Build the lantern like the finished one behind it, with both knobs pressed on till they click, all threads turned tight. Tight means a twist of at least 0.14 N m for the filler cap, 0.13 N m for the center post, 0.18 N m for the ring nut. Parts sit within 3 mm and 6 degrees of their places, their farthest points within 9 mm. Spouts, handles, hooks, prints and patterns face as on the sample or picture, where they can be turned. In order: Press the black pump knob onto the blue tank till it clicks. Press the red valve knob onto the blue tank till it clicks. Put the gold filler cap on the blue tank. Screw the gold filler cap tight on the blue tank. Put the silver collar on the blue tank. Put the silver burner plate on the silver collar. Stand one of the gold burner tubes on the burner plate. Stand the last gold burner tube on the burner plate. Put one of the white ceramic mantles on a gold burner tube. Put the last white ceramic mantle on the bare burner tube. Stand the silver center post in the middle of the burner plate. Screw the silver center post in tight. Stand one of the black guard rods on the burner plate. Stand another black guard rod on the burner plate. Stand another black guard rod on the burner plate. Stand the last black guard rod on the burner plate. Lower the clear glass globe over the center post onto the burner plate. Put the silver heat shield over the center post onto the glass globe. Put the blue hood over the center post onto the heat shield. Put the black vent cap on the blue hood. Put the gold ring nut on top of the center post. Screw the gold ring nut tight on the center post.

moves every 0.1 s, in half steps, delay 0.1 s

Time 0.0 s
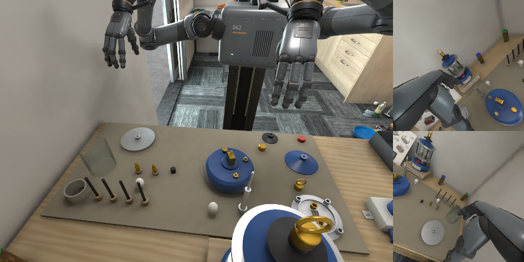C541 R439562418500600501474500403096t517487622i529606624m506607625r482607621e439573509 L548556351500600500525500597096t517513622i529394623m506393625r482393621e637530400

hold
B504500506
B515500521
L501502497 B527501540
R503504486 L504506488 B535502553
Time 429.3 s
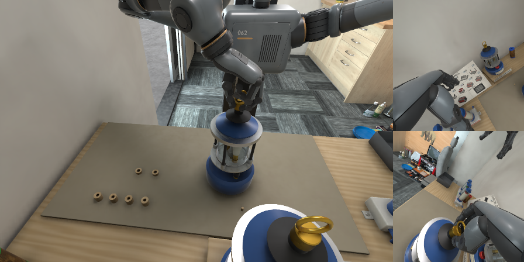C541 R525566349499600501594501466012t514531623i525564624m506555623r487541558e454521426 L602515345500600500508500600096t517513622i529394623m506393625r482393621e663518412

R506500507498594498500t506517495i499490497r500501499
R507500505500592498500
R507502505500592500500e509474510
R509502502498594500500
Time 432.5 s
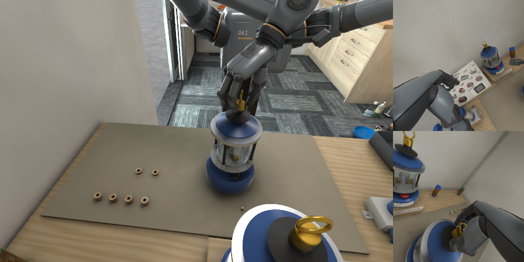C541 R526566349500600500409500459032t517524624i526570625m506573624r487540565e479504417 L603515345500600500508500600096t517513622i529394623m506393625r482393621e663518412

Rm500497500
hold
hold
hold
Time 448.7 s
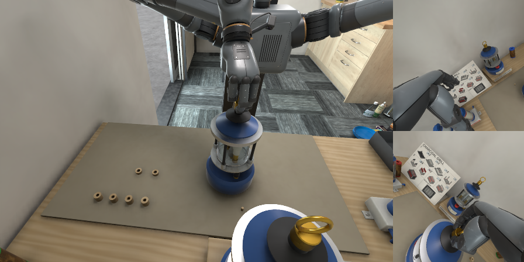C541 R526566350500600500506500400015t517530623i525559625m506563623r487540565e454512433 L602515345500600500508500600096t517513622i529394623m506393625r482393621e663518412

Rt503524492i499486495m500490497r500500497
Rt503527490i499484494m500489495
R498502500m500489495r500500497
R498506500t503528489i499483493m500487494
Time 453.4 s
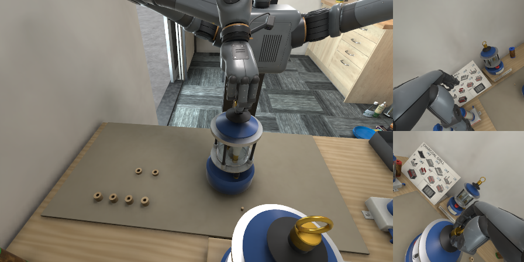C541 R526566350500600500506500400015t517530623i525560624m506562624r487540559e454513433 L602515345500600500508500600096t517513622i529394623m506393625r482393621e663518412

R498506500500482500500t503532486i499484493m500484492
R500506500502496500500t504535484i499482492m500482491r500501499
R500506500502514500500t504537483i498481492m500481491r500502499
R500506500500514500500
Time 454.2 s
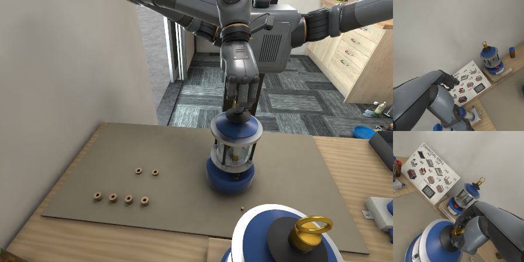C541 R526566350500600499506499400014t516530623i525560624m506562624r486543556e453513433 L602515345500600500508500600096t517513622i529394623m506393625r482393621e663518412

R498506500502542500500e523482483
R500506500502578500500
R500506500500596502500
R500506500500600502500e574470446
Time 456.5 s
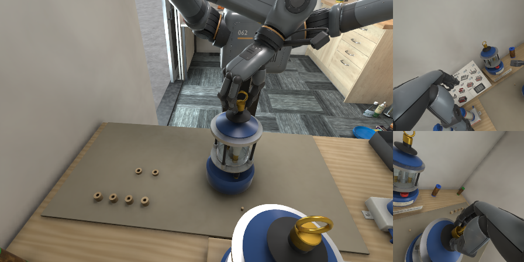C541 R526567350500600500409500459029t517524623i526569625m506570625r487541561e478504416 L602515345500600500508500600096t517513622i529394623m506393625r482393621e663518412

Rr500500504
Rt500501500r500500503
hold
hold
R500498500500470500500i500499500
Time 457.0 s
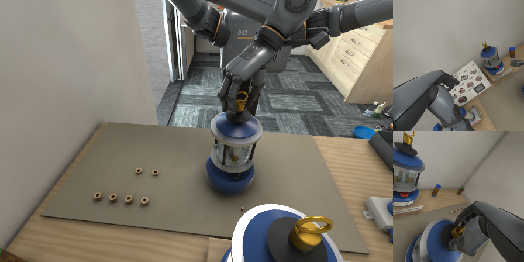C541 R526567350500600500409500459030t517524624i526570625m506570625r487540566e478504416 L602515345500600500508500600096t517513622i529394623m506393625r482393621e663518412

R498496502500440500500
R497496503500430500500e443508538
R497496503502430500500t500503500i500498500m500498500
R498498502502430500500t501510498i500496499m500495498r500500499
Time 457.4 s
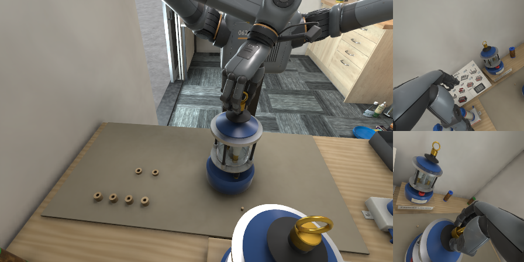C541 R526566350500600500429500430029t517524624i526569625m506570625r487540566e470506421 L603515345500600500508500600096t517513622i529394623m506393625r482393621e663518412

R500500500500434500500t500502500i500498500m500498500r500500501
R500500500500460500500t501510498i500495499m500495499r500500499
R498498500500486498500t501515496i499492498m500493498r500500497
Rt499497501i500501501m500501501r500500501
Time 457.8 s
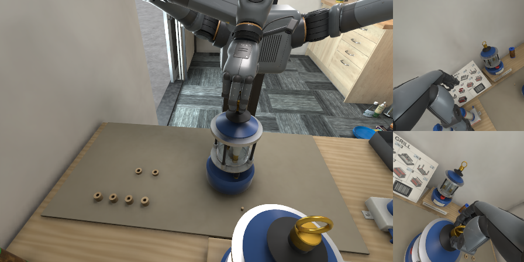C541 R526566350499600500465500406021t517529623i525566624m506566624r487540566e460509428 L602515345500600500508500600096t517513622i529394623m506393625r482393621e663518412

Rt500502500i500499500m500499500r500500501
R500500498t501518494i499491497m500492497r500500499
Rt504534485i499483494m500484493r500500497
Rt503527489i499488496m500489495
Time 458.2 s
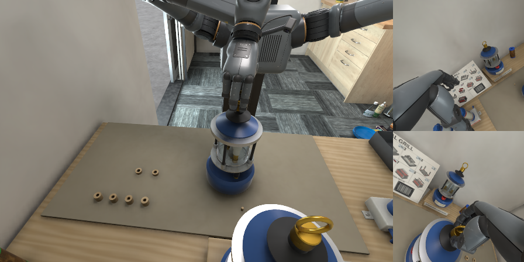C541 R526566350500600500466500406017t517530623i525564624m506563624r487540566e460510428 L603515345500600500508500600096t517513622i529394623m506393625r482393621e663518412

Rt504529487i499487495m500488494r500500497
Rt504532485i499485495m500486494r500500497
Rt505536482i499483493m500484492
Rr500500497
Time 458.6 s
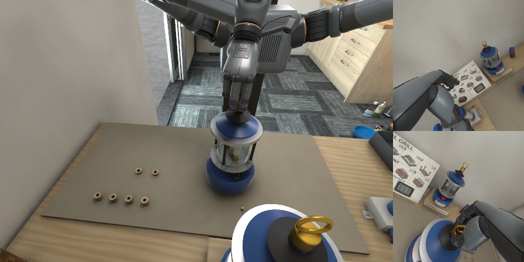C541 R526566350500600500466500406015t517532623i525563624m506563623r487540562e460510428 L602515345500600500508500600096t517513622i529394623m506393625r482393621e663518412

Rt505535482
R500504498i499483494r500501497
R500506498500498500500
R500506498502488500500
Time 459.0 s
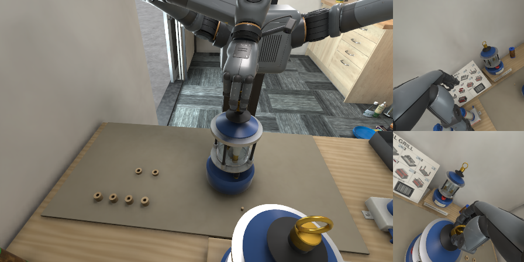C541 R526566350500600499466499406014t517533622i525563624m506563623r487541558e460510428 L602515346500600500508500600096t517513622i529394623m506393625r482393621e663518412

R498506498502482500500r500501499e490502510
R498506498502496500500
R500506498502514500500
R499506496502516500500
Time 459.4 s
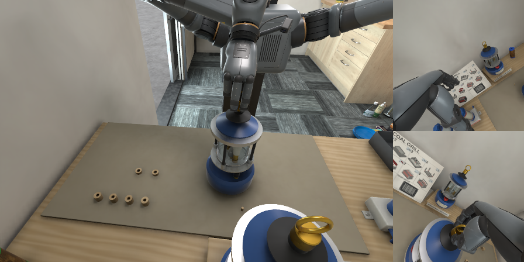C541 R526566350500600499471499404014t517533622i525564624m506563623r487542557e459510429 L602515346500600500508500600096t517513622i529394623m506393625r482393621e663518412

hold
hold
R498506498502538500500
R500506498502578500500e559476460
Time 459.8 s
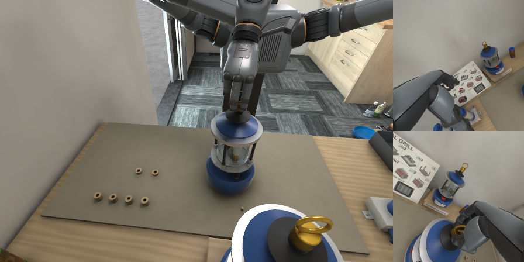C541 R526566350500600499463499407014t516533622i525563624m506563623r487542557e460509428 L602515346500600500508500600096t517513622i529394623m506393625r482393621e663518412

R499506496502594500500
R500506498500592500500
R498506498500568500500
R498506498502542500500e537492481
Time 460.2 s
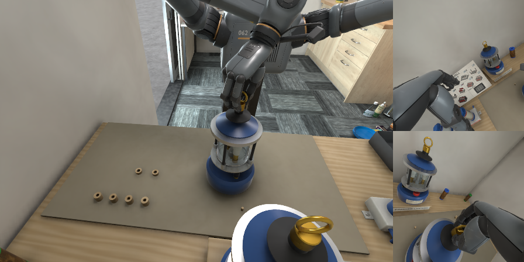C541 R526566350499600499415499447014t515533622i525563624m506564624r487542557e473505419 L603515345500600500508500600096t517513622i529394623m506393625r482393621e663518412

R496504501502520500500
Rt509534483m500482492r500501499
hold
hold
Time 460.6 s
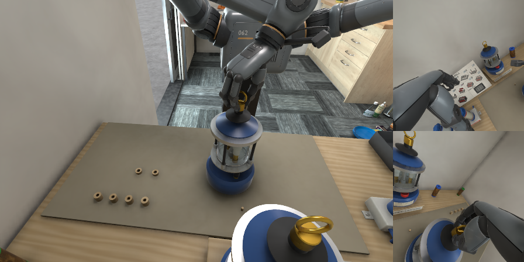C541 R526566350499600500409499458014t515533622i525563624m506564624r486543556e478504417 L603515345500600500508500600096t517513622i529394623m506393625r482393621e663518412

R498506500t506527488i499487495m500487494
Rt501510497i500495499m500496498
Rt499500500i500501500m500501500
Rt499499500i500501500m500502500
Rt500499500i500502500m500502500
R498504500t500499499i500502500m500503500
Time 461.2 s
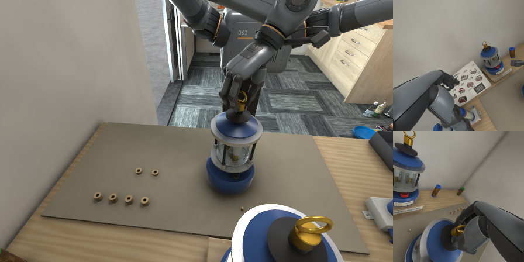C541 R526567350499600500409499458018t515531623i525565624m506565624r486543556e478504416 L603515345500600500508500600096t517513622i529394623m506393625r482393621e663518412

Rt500495500i500505500m500505500r500499502
Rt501494500i500505500r500498506
Rt501494501m500502501r500497507
Rt501497501i500500501r500498507
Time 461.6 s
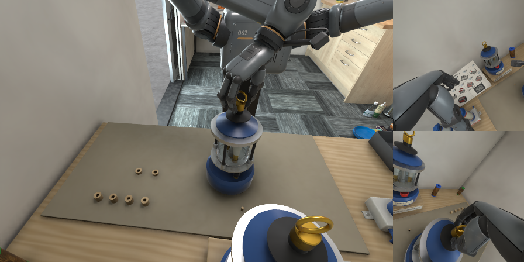C541 R526567350500600500409500459027t516526622i526569624m506569624r487542558e478504416 L602515345500600500508500600096t517513622i529394623m506393625r482393621e663518412

Rr500499505
Rt501501500
Rr500500502
R500498500500496500500i500499500
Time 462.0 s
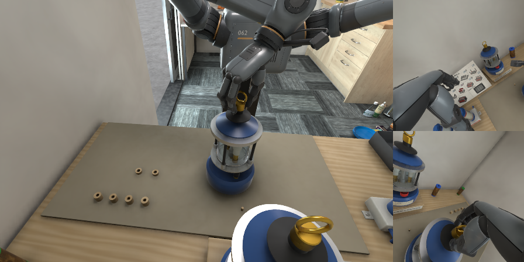C541 R526567350500600500409500459030t516523623i526570625m506570625r487540565e478504416 L602515345500600500508500600096t517513622i529394623m506393625r482393621e663518412

R500498500500472500500
R498496500500444500500
R497496503500430500500
R497496503500428498500t500501501i500498500m500498500
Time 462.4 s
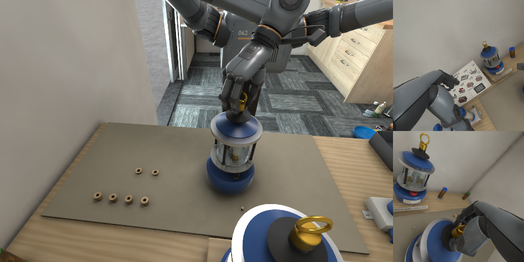C541 R526567349499600500420500440029t517524623i526569625m506570625r487540566e473505419 L603515345500600500508500600096t517513622i529394623m506393625r482393621e663518412

R498498500500430498500t500503499i500496499m500498499e443516539
R500498498500436500500t501517496i499490497m500492497r500501498
R500500500500460500500t500504499i500498499m500498499r500501500
R500500500500486500500t501513497i499493499m500494499r500500498
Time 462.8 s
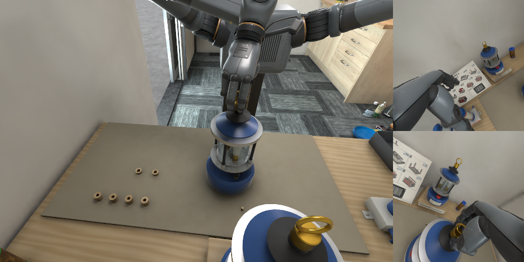C541 R525566350500600500460500408021t517528623i525565624m506566623r487540566e461509427 L602515345500600500508500600096t517513622i529394623m506393625r482393621e663518412

R498498498500498500500t501518494i499491497m500494498r500500497
Rt502521493i499488497m500492497
R498500498t504533485i499483493m500487494r500500497
Rt504534484i499483493m500487494r500500497
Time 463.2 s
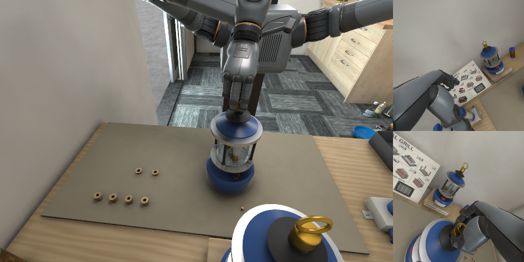C541 R526566350500600500467500406015t517531622i525563624m506563623r487541563e460509428 L603515345500600500508500600096t517513622i529394623m506393625r482393621e663518412

Rt505536483i498480493m500484494
Rm500484493r500500497
hold
Rr500501498
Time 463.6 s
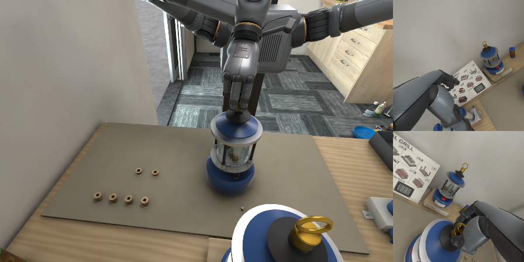C541 R526566350500600499467499406014t517531622i525562624m506562623r487541559e460509428 L603515345500600500508500600096t517513622i529394623m506393625r482393621e663518412

R498504500
R498508500502500500500
R498508498502490500500r500501498
R498508498502482500500
R498508498502496500500
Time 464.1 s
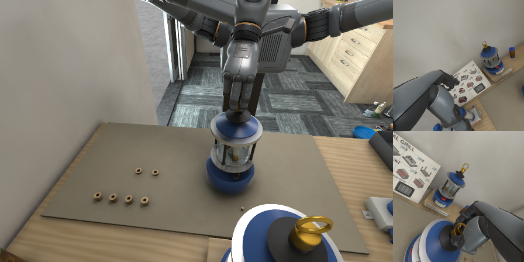C541 R526566350499600499469499405014t517531622i525562624m506562623r487542558e459510428 L603515346500600500508500600096t517513622i529394623m506393625r482393621e663518412

R498508498502514500500
R498506498502514500500
hold
hold
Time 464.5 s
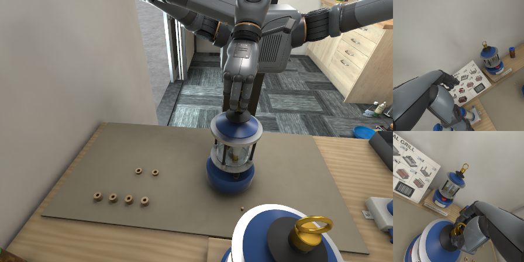C541 R526566350499600499467499405014t517531622i525562624m506562623r486542556e459510428 L603515345500600500508500600096t517513622i529394623m506393625r482393621e663518412

hold
R498508498502542500500e532484478
R498508498502580498500e563474459
R500506498502594500500e573476453
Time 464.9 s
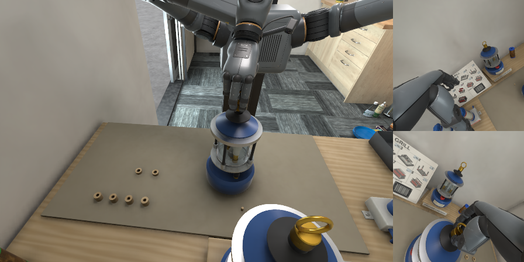C541 R526566350500600499457499410014t516531622i525562624m506562623r486542556e462509426 L602515346500600500508500600096t517513622i529394623m506393625r482393621e663518412

R498506500502590500500
R498506502502570500500
R497506503502542500500
R497506503502520500500t511536483m500483492r500501500
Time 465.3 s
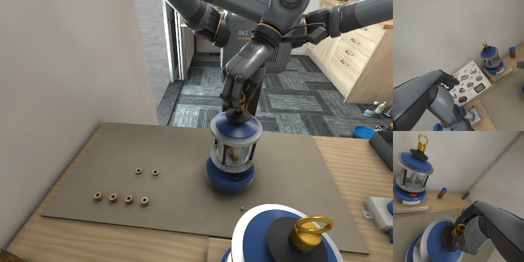C541 R526566349500600499413500451014t513532622i525561624m506563623r486542556e476505417 L603515345500600500508500600096t517513622i529394623m506393625r482393621e663518412

hold
hold
hold
Rt509528488i499486494m500487494
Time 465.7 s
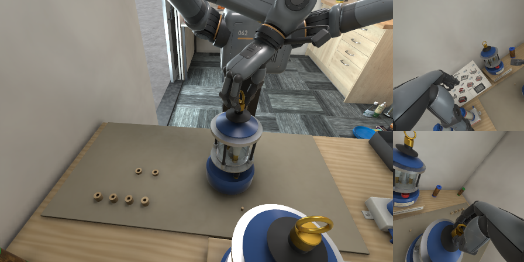C541 R526566349500600500409500458014t513531622i525561624m506563623r486543556e478505416 L603515345500600500508500600096t517513622i529394623m506393625r482393621e663518412

Rt503510497i500495498m500495498
Rt500499500i500501500m500501500
Rt500499500i500501500
Rt500499500i500502500m500502500
R498504502500502500500t500499500i500501500m500503500
Rt501495500i500505500m500506500r500499502
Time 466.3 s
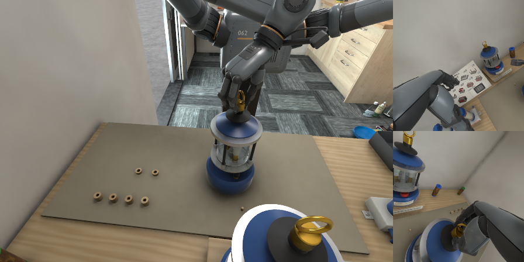C541 R526567350500600500409500458020t513528622i525564624m506565623r486543556e477505416 L602515345500600500508500600096t517513622i529394623m506393625r482393621e663518412

R500500502t503494501i501506500m500504501r500499505
Rt504496501r500499505
Ri500502500r500499505
Rr500499505
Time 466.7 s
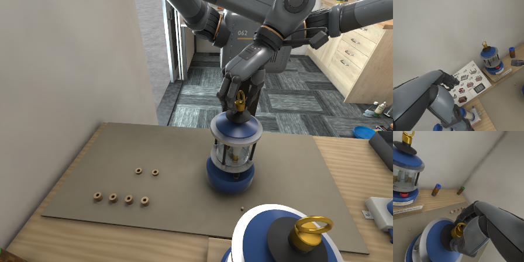C541 R526567350500600500409500459030t516523623i526570624m506569624r487542561e477505416 L602515345500600500508500600096t517513622i529394623m506393625r482393621e663518412

Rr500499504
Rt500501500r500499503
Rr500499502
hold
R500496500
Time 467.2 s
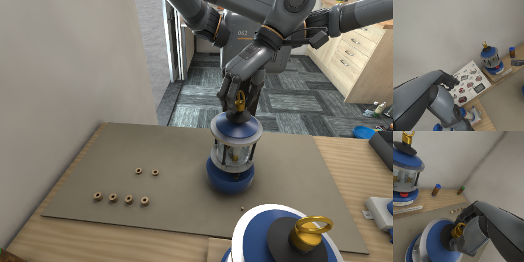C541 R526567350500600500409500459029t517524623i526570624m506569624r487540566e477505416 L602515345500600500508500600096t517513622i529394623m506393625r482393621e663518412

R500476500
R500452500
R498426500e506474517
R488414501t500496500i500503500m500504500e508466527
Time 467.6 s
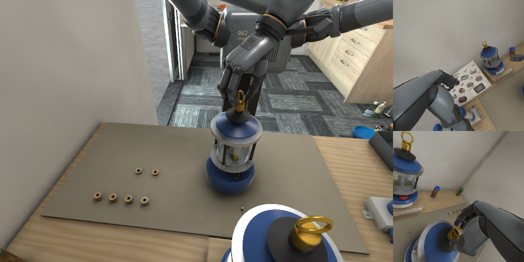C541 R526560350500600500409500459029t517524623i526570624m506569624r487540566e478504417 L602515345500600500508500600096t517513622i529394623m506393625r482393621e663518412

R452438495t500491500i501509500m500509500e483480533
R415472486t500486500i501514500m500514500e456502532
R398492484t500488500m500512500e445512529
R404502485m500507500e450516526
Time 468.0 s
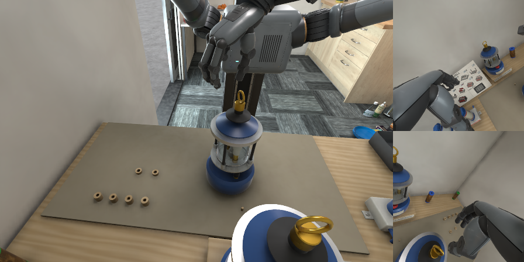C541 R513549348500600500409500459050t517514624i527580624m506580624r487540566e474500424 L603515346500600500508500600096t517513622i529394623m506393625r482393621e663518412

R426504488
R454502494
R479500497
hold
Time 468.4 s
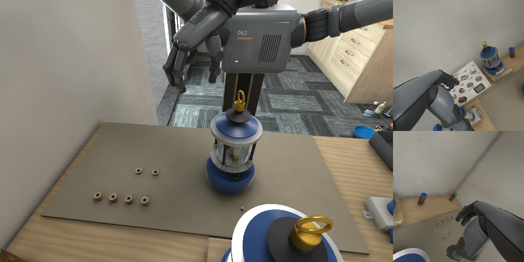C541 R499549346500600500409500459059t516509623i527584624m506584624r487540566e465503428 L602515345500600500508500600096t517513622i529394623m506393625r482393621e663518412

R500500500
hold
hold
hold
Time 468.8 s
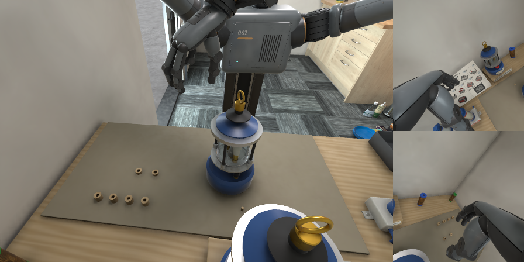C541 R499549346500600500409500459059t516509623i527584624m506584624r487540566e465503428 L602515345500600500508500600096t517513622i529394623m506393625r482393621e663518412

hold
hold
hold
hold
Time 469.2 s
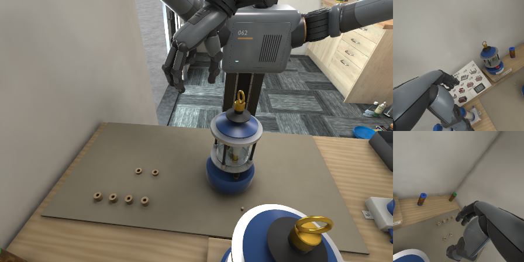C541 R499549346500600500409500459059t516509623i527584624m506584624r487540566e465503428 L602515345500600500508500600096t517513622i529394623m506393625r482393621e663518412

hold
hold
hold
hold
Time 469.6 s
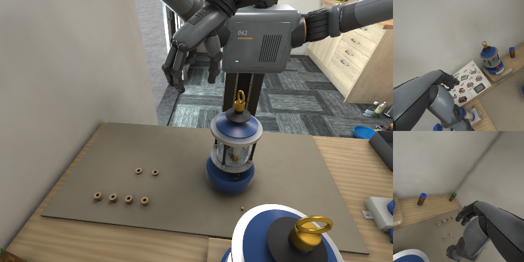C541 R499549346500600500409500459059t516509623i527584624m506584624r487540566e465503428 L602515345500600500508500600096t517513622i529394623m506393625r482393621e663518412

done
